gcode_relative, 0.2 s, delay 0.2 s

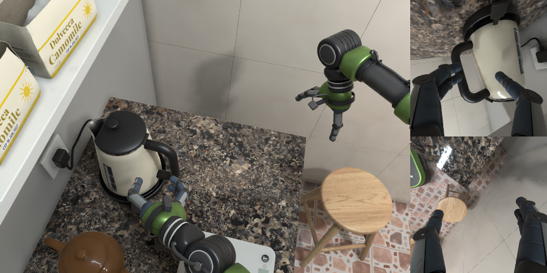R 671 -221 72, 19 0 -98, 98 0 19, 126, tips 0 -75 146, 12 74 147, -12 74 147. L 685 281 141, 84 -25 -47, 43 85 30, 60, tips 0 39 146, 12 -38 146, -12 -38 147. Camera 352 380 869, 45 -30 -84, -53 -85 3

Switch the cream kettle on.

T2 G91 G1 X1.9 Y20.1 Z-12.3 A6.2 B1.3 C5.0 S60.4
